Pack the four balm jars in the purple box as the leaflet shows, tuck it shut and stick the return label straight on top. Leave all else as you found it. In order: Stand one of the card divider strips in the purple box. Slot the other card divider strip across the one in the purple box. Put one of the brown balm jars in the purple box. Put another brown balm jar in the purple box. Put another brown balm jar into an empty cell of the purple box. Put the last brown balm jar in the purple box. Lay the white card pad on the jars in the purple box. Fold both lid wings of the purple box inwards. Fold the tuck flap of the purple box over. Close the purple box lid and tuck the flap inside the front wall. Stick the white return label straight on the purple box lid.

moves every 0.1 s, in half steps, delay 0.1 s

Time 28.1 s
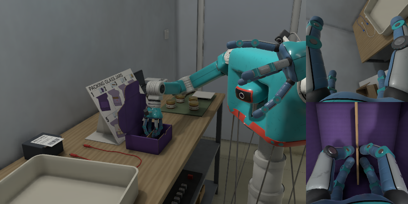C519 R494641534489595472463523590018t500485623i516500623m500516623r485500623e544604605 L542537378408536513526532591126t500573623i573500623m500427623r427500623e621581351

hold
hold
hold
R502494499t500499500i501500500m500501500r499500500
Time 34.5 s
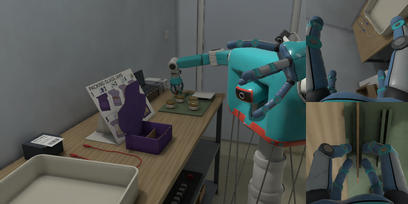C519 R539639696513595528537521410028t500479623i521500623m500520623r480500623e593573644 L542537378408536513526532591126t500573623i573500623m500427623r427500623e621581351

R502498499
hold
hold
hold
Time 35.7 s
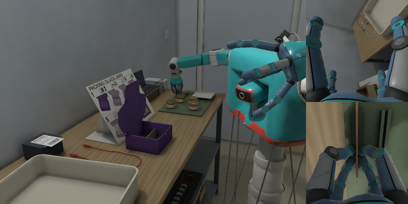C519 R540639696513595528537521410010t500487624i511500624m500511624r489500624e593573644 L542537378408536513526532591126t500573623i573500623m500427623r427500623e621581351

Rt500506499i494500499m500494499
Ri498500499m500499499r501500499
Rt500507496i488500493m500488493r512500493
Rt500513492i479500486m500479486r521500486
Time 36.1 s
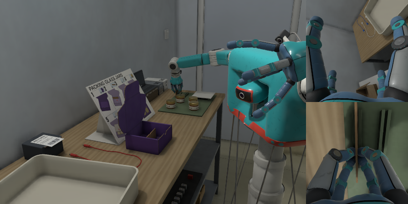C519 R540639696513595528537521410005t500491624i509500624m500509624r491500624e593573644 L542537378408536513526532591126t500573623i573500623m500427623r427500623e621581351

Rt500517488i473500480m500473480r527500480
Rr526500481
Rr525500482
Rt500515490i475500482m500475482
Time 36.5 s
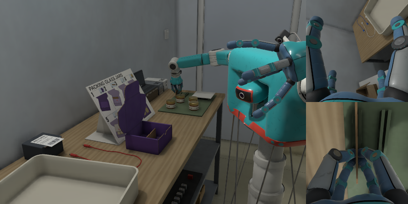C519 R540639696513595528537521410002t500492622i507500623m500507623r492500623e593573644 L542537378408536513526532591126t500573623i573500623m500427623r427500623e621581351

hold
hold
R500484500
R500472500501498502500
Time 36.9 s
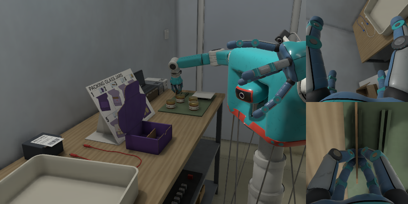C519 R540638696513595528537521410002t500492622i507500623m500507623r492500623e593572644 L542537378408536513526532591126t500573623i573500623m500427623r427500623e621581351

R500468500
R500468500
R500470500
R500472500
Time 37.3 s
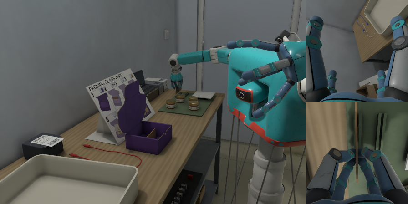C519 R539632696512595529538522410002t500492622i507500623m500507623r492500623e594568645 L542537378408536513526532591126t500573623i573500623m500427623r427500623e621581351

R502482499
hold
hold
hold
R485486480493494505500
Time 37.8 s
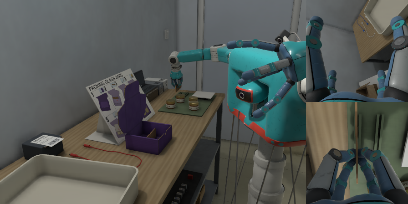C519 R539630696512595528538522410002t500492622i507500623m500507623r492500623e594567645 L542537378408536513526532591126t500573623i573500623m500427623r427500623e621581351

R466474456485488511500
R451464436480486515500
R442460422479484516500
R440458417479484516500
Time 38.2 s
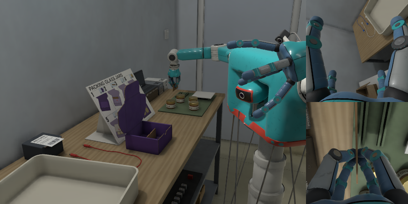C519 R531624685502598518544515411002t500492622i507500623m500507623r492500623e595566645 L542537378408536513526532591126t500573623i573500623m500427623r427500623e621581351

R443456414479486516500i475501481r525501482
R446456410480488515500i475501481r525501482
R450458409485488515500i475501481r525501482
R452460405487488514500i475501482r525501483
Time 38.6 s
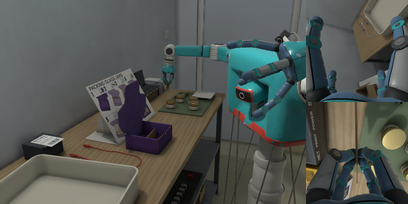C519 R518615665490599503552508415002t500492622i507500623m500507623r492500623e593566645 L542537378408536513526532591126t500573623i573500623m500427623r427500623e621581351

R458462403488490512500i475501482r525501483
R463462400490490511500i475501482r525501483
R469462398491490510500i475502481r525502482e482486499
R474466396492490508500i475502481r525502482
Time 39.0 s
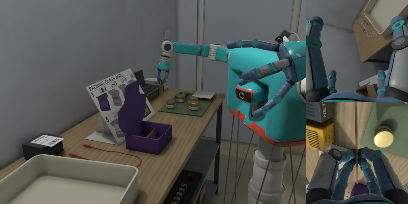C519 R509607643481598494558507419002t500492622i507500623m500507623r492500623e590565645 L542537378408536513526533591126t500573623i573500623m500427623r427500623e621581351

R479470391494488507500i475502482r525502482
R485472391497488508500i475502482r525502482
R494476389499486507500i475502481r525502482
R499482387502484506500i475502481r525502482
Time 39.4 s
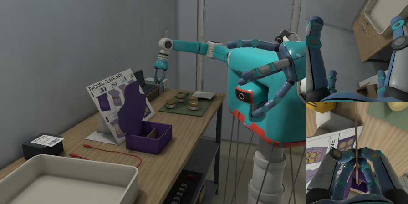C519 R504601619476597490565508424002t500492622i507500623m500507623r492500623e585561644 L542537378408536513526533591126t500573623i573500623m500427623r427500623e621581351

R505488385505482507500t500514491i475502481r525502482
R508492388505480507500i475502481r525502482
R512498392506480504500i475502481r525502482e451498488
R513506390508476503500i475502481r525502482e429538481
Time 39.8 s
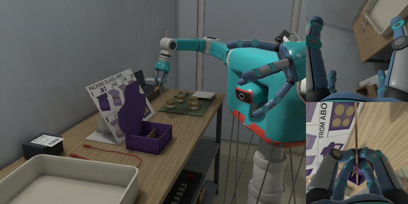C519 R506600594473596490574514434002t500492622i507500623m500507623r492500623e576556641 L542537378408536513526532591126t500573623i573500623m500427623r427500623e621581351

R512512386511472504500i475502481r525502482e413558470
R510518387515468504500i475502481r525502482e399566452
R508520388519466503500i475502481r525502482
R502524388520462502500i475502481r525502482
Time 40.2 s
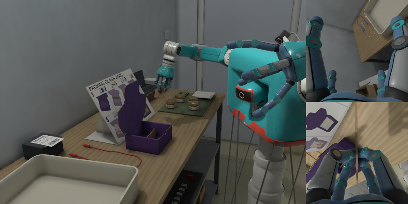C519 R508603570473596494586522454002t500492622i507500623m500507623r492500623e555569632 L542537378408536513526532591126t500573623i573500623m500427623r427500623e621581351

R498530390520460502500i475502481r525502482e398538411
R490536391524454500500i475502481r525502482e405510406
R483538394526450500500i475502481r525502482e413492400
R476538399528448499500i475502481r525502482e425492397
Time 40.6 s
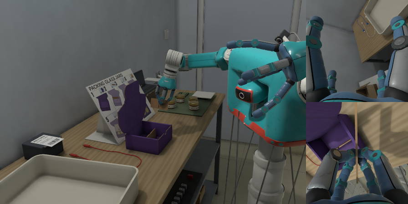C519 R506611546473596502595527489002t500492622i507500623m500507623r492500623e533573611 L542537378408536513526532591126t500573623i573500623m500427623r427500623e621581351

R472538405530446498500i475502481r525502482e436486393
R474532424527452497500i475502481r525503482e454488409
R479524446519464498500i475503481r525503482e472492436
R488512472510480498500i475503481r525503482e487498464
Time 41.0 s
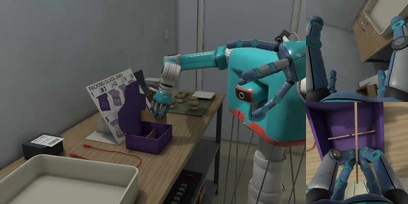C519 R500619527472595512593523530002t500492622i507500623m500507623r492500623e522571591 L542537377408536513526532591126t500573623i573500623m500427623r427500623e621581351

Ri475503481r525503482
Ri475503481r525503482
R503498501i475503481r525503482
R501500502i475503481r525503482
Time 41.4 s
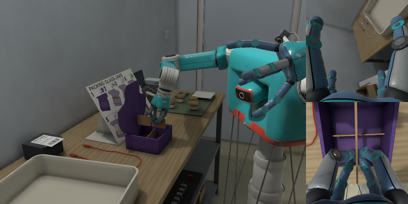C519 R499620525472595513591522536002t500492622i507500623m500507623r492500623e522571590 L542537378408536513526532591126t500573623i573500623m500427623r427500623e621581351

R493508509498498501500i475503481r525503482
R486520517i475503481r525503482
R487524516500498500500i475503481r525503481
R493522509i475503481r525503481
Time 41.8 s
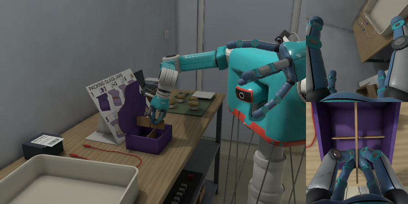C519 R497623527472595512591522536002t500492622i507500623m500507623r492500623e523572592 L542537378408536513526532591126t500573623i573500623m500427623r427500623e621581351

R497518503i475503481r525503481 L502498499
R501516502i475503481r525503482
R502516499i475503481r525503482
R502516499i475503481r525503482
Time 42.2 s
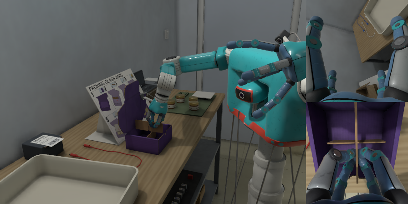C519 R496628528472595512590522537002t500492622i507500623m500507623r493500623e524574592 L542537378408536513526532591126t500573623i573500623m500427623r427500623e621581351

R500516500i475503481r525503481
R501516502i475503481r525503481
R501520502i475503481r525503481
R502522499i475503481r525503481
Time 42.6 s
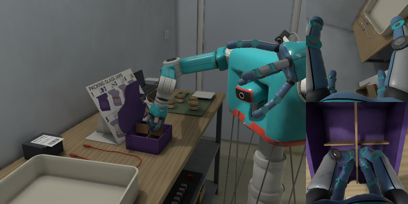C519 R496632528472595512590522537002t500492622i507500623m500507623r493500623e524577592 L542537378408536513526532591126t500573623i573500623m500427623r427500623e621581351

R502522499i475503481r525503481
R500520500i475503481r525503481
R500520500i475503481r525503481
R503524501500498500500i475503481r525503482
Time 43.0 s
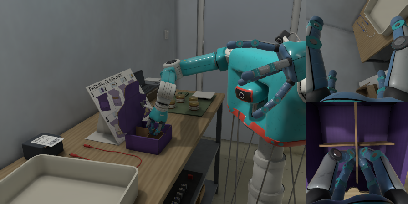C519 R496636528471595512590523537002t500492622i507500623m500507623r493500623e524579592 L542537378408536513526532591126t500573623i573500623m500427623r427500623e621581351

R503522501i475503481r525503481
Ri475503481r525503481
Ri475503481r525504481
Ri475504481r525504481
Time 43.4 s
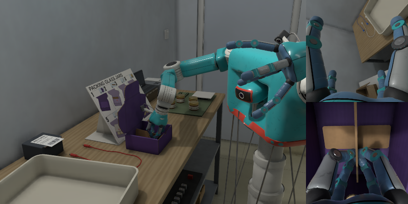C519 R496640528471595512590522538002t500492622i507500623m500507623r493500623e525580592 L541537378408536513526532591126t500573623i573500623m500427623r427500623e621581351

Rt500513492i475504481r525504481
Ri475504481r525504481
R500498500i475504481r525504481
Ri475504481r525504481
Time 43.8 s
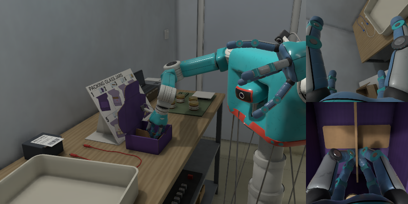C519 R496640528471595512590522538002t500492622i507500623m500507623r493500623e525580592 L542537378408536513526532591126t500573623i573500623m500427623r427500623e621581351

R500496500i475504481r525504481
Ri475504481r525504481
Ri475504481r525504481
Ri475504481r525504481
Rt500508496i485502491m500485491r515502491
Rt500501499i498500499m500498499r502500499
Rt500499500i501500500m500501500r499500500
Rt500498500i502500500m500502500r498500500
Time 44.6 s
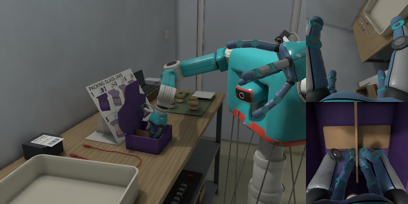C519 R496640528471595512590522538004t500491623i508500623m500508623r491500623e525580592 L542537378408536513526532591126t500573623i573500623m500427623r427500623e621581351

Rt500497499i503500499m500503499r497500499
Rt500496499i503500499m500504499r496500499
Ri503500500
Rt500498500i502500500
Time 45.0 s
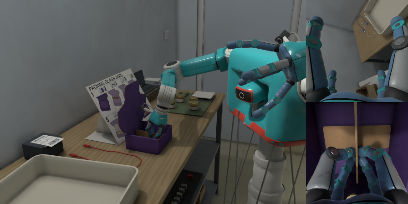C519 R496640528471595512590522538011t500487622i511500623m500512623r488500622e525580592 L542537378408536513526532591126t500573623i573500623m500427623r427500623e621581351

Rt500500501i503500501m500502501r498500501
Rt500500501i502500500
hold
Rt500499500i501500500m500501500
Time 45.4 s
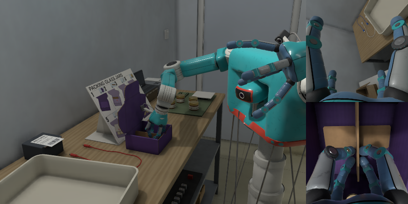C519 R496640528471595512590522538014t500486623i514500623m500514623r486500623e525580592 L542537378408536513526532591126t500573623i573500623m500427623r427500623e621581351

hold
R501498502t500504500i496500500m500495500r505500500
R497496503
R495496504i495500500m500495500r506500500
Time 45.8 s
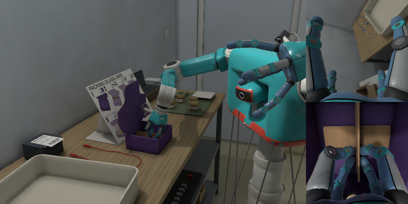C519 R496640528471595512590522538012t500487623i513500623m500513624r487500624e525580592 L542537378408536513526532591126t500573623i573500623m500427623r427500623e621581351

Rt500504500i495500500m500494499r506500499
Rt500505500i495500500m500499499r502500499
Rt500503498i495500497m500494497r506500497
Rt500509494i485500490m500484490r516500490
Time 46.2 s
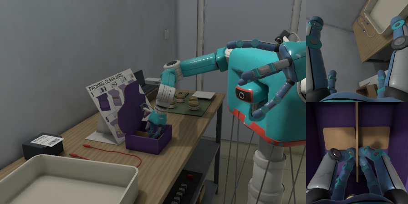C519 R495640528471595512590522538006t500491624i510500624m500510624r490500624e525580592 L542537378408536513526532591126t500573623i573500623m500427623r427500623e621581351

Rt500515489i477500483m500475483r524500483
Rt500516489i476500482m500475482r525500482
Ri478500484m500476483r524500483
hold
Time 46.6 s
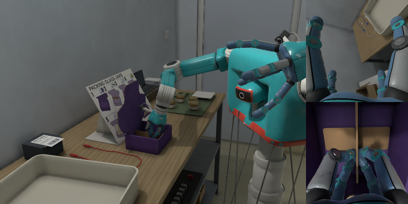C519 R495640528471595512590522538002t500492622i508500622m500508622r492500622e525580592 L542537378408536513526532591126t500573623i573500623m500427623r427500623e621581351

hold
R503480501
R503466501
R502460499
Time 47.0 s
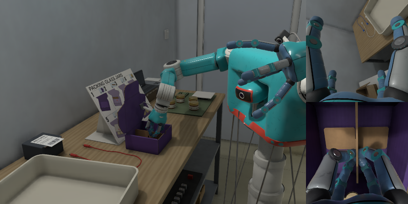C519 R495636528471595512590522538002t500493622i508500622m500508622r493500622e525578593 L542537378408536513526532591126t500573623i573500623m500427623r427500623e621581351

R503460501
R501450502
R501442502
R502442499
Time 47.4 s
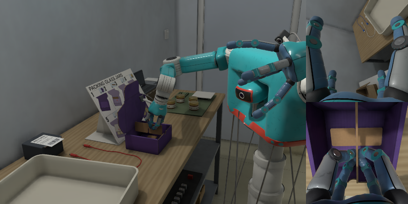C519 R495626529471595512590522538002t500493622i508500622m500508622r493500622e524573593 L542537378408536513526532591126t500573623i573500623m500427623r427500623e621581351

R502448499
R502468499
hold
hold
